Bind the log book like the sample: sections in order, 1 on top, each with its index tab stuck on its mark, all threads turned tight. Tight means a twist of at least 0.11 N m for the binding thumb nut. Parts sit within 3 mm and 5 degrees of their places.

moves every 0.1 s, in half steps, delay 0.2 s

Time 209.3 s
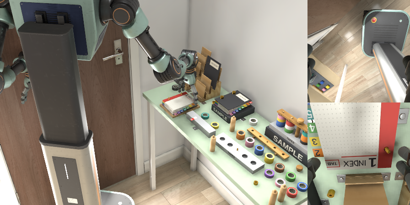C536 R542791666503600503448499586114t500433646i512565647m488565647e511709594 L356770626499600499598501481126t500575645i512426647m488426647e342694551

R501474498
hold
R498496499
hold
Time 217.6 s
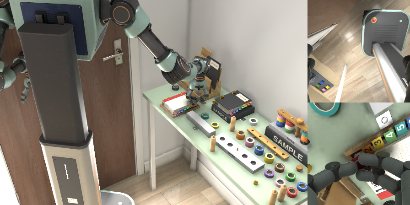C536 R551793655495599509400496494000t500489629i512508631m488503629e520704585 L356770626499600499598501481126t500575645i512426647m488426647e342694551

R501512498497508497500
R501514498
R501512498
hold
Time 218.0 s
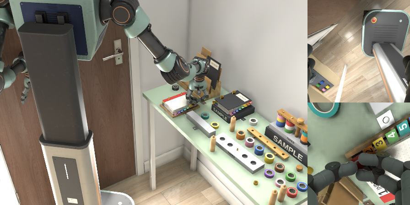C536 R551795655497600508400497498000t500489629i512508631m488503629e519704586 L356770626499600499598501481126t500575645i512426647m488426647e342694551

hold
R498500499
hold
Rt500504498
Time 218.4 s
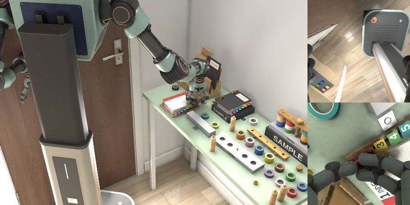C536 R551796655497600508400498498000t500489629i512508631m488503629e518705587 L356770626499600499598501481126t500575645i512426647m488426647e342694551

Rt500500499i500500499m500505501
Rt500491501i500510500m500515502
Rt500485501i500511499m500520502
Rt500484502i500517500m500518501
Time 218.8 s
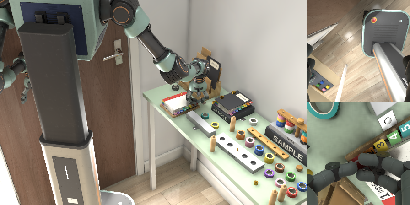C536 R551796655497600508400498498000t500489629i512508631m488505629e518705587 L356770626499600499598501481126t500575645i512426647m488426647e342694551

Rt500490501i500514500m500516501
Ri500508500m500513500
Rt500499500i500505501m500511501
Ri500504501
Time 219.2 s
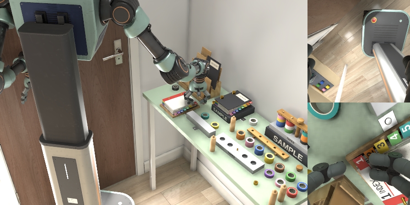C536 R551796655497600508400498498031t500474631i512522630m488523629e518705587 L356770626499600499598501481126t500575645i512426647m488426647e342694551

Rt500501499i500504501m500504502
R498496501i500504501
R498486501i500505501m500501502
R498476501i500503501m500499502
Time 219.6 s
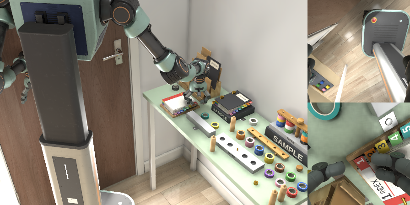C536 R551796655497600508400497498036t500474630i512524630m488530629e518705587 L356770626499600499598501481126t500575645i512426647m488426647e342694551

R498470499i500500501m500496500
R499470498i500498500m500495500
R498480499
Rm500497499
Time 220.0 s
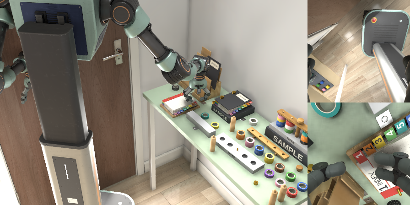C536 R551791655498600508400498498037t500474629i512527631m488529631e520704585 L356770626499600499598501481126t500575645i512426647m488426647e342694551

R498498499498500499500
hold
hold
R499492502505504497500t500494500i500505500m500505500
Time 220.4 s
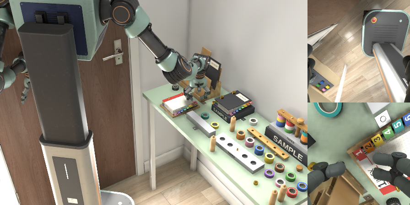C536 R551790655498600507400498498034t500474630i512526631m488526631e520703584 L356770626499600499598501481126t500575645i512426647m488426647e342694551

R501484504510508494500t500490505i500513509m500513509
R502474507517512490500t500485512i500516514m500516515
R503468513525516486500t500476515i500521513m500521514
R502464515527518485500t500473511i500526508m500526508
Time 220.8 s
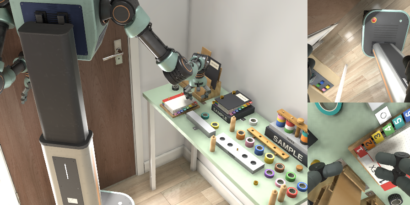C536 R552788656501599512400501502048t500468632i512533635m488533635e521702582 L356770626499600499598501481126t500575645i512426647m488426647e342694551

R504462516529520485500t500471505i500524504m500524504
R504462516529520485500t500480501
R502462517529520483500t500488500i500512500m500512500
R502462517529518483500
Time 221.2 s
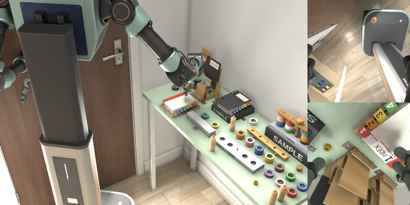C536 R553780660514594530402510517108t500437646i512562647m488562647e524698572 L356770626499600499598501481126t500575645i512426647m488426647e342694551

R502462517529518485500
R502462517529520483500
R504462518529520483500
R504462518529520485500
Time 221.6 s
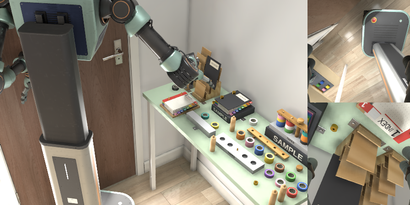C536 R554772664530584546407516533124t500429646i512570647m488570647e525694565 L356770626499600499598501481126t500575645i512426647m488426647e342694551

R504464518529520485500
R502464517528520483500
R501464519528520483500
R503464519529520483500
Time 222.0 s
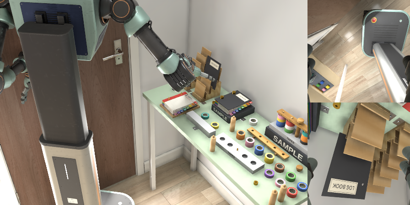C536 R556764668546569556415517550124t500429646i512570647m488570647e522696561 L356770626499600499598501481126t500575645i512426647m488426647e342694551

R503462519529522483500
R504464518528520483500
R503464519529520483500
R503464519529520483500
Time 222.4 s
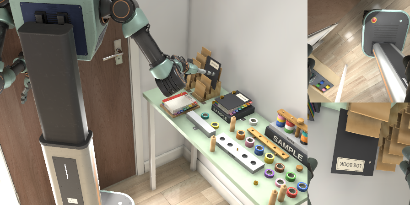C536 R557756672562550560426515565124t500429646i512570647m488570647e513702561 L356770626499600499598501481126t500575645i512426647m488426647e342694551

R505464520528520483500
R507466521528520483500
R509472521527518485500
R520488526525516486500
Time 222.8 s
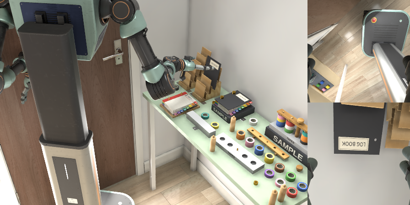C536 R558749676576529558438508578124t500429646i512570647m488570647e504709565 L356770626499600499598501481126t500575645i512426647m488426647e342694551

R534508534520514489500
R542528534510508492500
R542540528
R537540523
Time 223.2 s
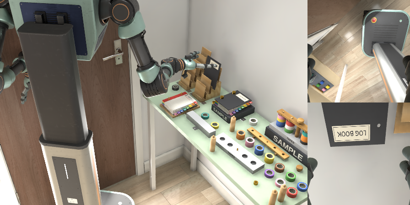C536 R564748682584513553447500585124t500429646i512570647m488570647e497715576 L356770626499600499598501481126t500575645i512426647m488426647e342694551

R530534519
R522526512
R514518508
R505508504
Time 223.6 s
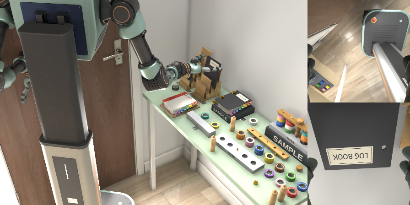C536 R572756687584512552447500585124t500429646i512570647m488570647e498715587 L356770626499600499598501481126t500575645i512426647m488426647e342694551

hold
hold
hold
R501496496502500501500t500508500i500492500m500492500
Rt500512500i500488500m500488500
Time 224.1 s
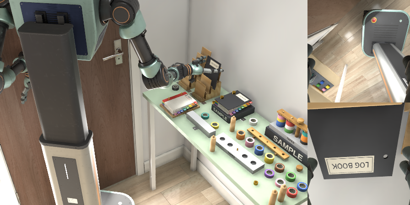C536 R573758688584512552447500585124t500429646i512570647m488570647e499715591 L356770626499600499598501481126t500575645i512426647m488426647e342694551

R501498496t500511500i500488500m500489500
Rt500501500i500501500m500501500
Rt500503502i500499502m500499502
Rt500509503i500494502m500494502
